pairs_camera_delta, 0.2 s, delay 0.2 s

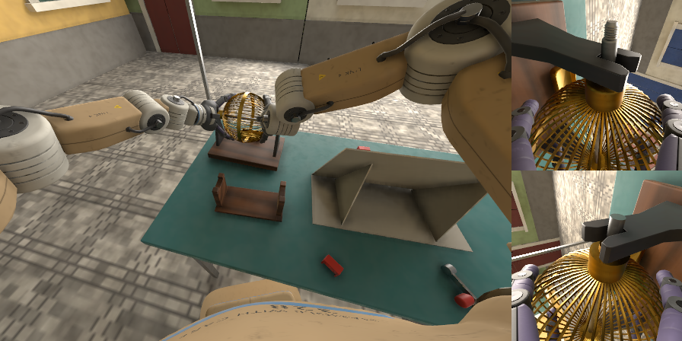R 28 -181 607, -14 -29 95, -7 96 28, 126, tips 0 -75 146, 0 77 146. L -85 -195 631, 55 -20 81, 7 -96 -28, 126, tips 0 77 145, 0 -76 146. Base. Camera 491, 0 -65 -76

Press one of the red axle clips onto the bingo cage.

R: position x=+6 y=+0 z=+2 rotation rx=+0.0 ry=+0.1 rz=+0.1 thumb thumb_x=+0 thumb_y=+1 thumb_z=+0 index index_x=+0 index_y=-2 index_z=+1 | L: position x=-4 y=-1 z=+3 rotation rx=+0.0 ry=-0.2 rz=+0.0 thumb thumb_x=+0 thumb_y=-1 thumb_z=+0 index index_x=+0 index_y=+1 index_z=+0 | base forward=+0 left=+0 turn_left=+0.0
